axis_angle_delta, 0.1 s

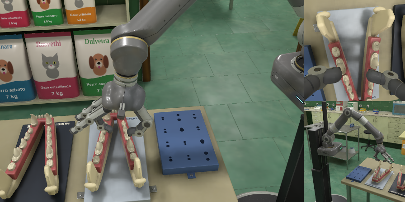R 678 19 1108, 15 -4 -99, 94 -30 15, 39, tips 0 -32 158, 30 124 158, 0 30 160, -30 123 158. Base. Camera 762 763 1754, -19 -79 -59, -97 25 -2

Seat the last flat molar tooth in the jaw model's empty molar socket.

position: -3.2 -0.2 1.7; rotation: -0.05 0.99 -0.12 0.7; gripper: 4.0; thumb: 0.0 -0.1 0.1; index: 0.0 0.1 0.0; middle: 0.0 0.0 0.0; ring: 0.0 0.1 -0.2
base: 0.0 0.0 0.0
